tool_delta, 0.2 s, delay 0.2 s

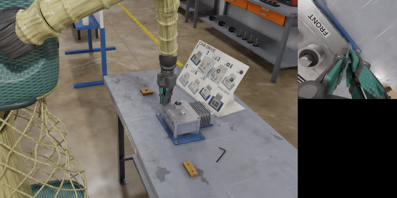R 102 781 1287, -1 100 1, -80 -1 60, 8. Base. Camera 1757, 1 52 86, 100 -3 0

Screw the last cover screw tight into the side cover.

R506490500501500605492 B500500500
